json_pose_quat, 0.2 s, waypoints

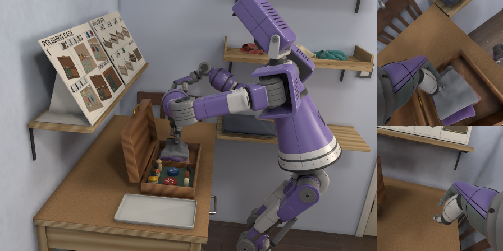R 620 -249 176, 7 45 -89, 97 19 17, 15, tips 15 26 124, 15 68 125, 7 44 75, -10 40 66. L 469 59 78, -12 39 -91, -26 87 41, 0, tips 15 -40 123, 18 -53 124, 7 -45 63, -10 -43 56. Base. Camera -147 1474 826, 34 -85 -39, -92 -39 5
{"right": {"position": [0.620, -0.249, 0.176], "rotation": [0.113, -0.605, -0.762, -0.204], "gripper": 0.015, "thumb": [0.015, 0.026, 0.124], "index": [0.015, 0.068, 0.125], "middle": [0.007, 0.044, 0.075], "ring": [-0.010, 0.040, 0.066]}, "left": {"position": [0.469, 0.059, 0.078], "rotation": [0.033, 0.144, -0.967, -0.205], "gripper": 0.000, "thumb": [0.015, -0.040, 0.123], "index": [0.018, -0.053, 0.124], "middle": [0.007, -0.045, 0.063], "ring": [-0.010, -0.043, 0.056]}, "base": [0.000, 0.000, 0.000]}

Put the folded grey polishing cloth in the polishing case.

{"right": {"thumb": [0.015, 0.025, 0.124], "middle": [0.006, 0.044, 0.074]}, "left": {"position": [0.471, 0.056, 0.071], "thumb": [0.017, -0.056, 0.117], "index": [0.020, -0.038, 0.117], "ring": [-0.010, -0.042, 0.056]}}
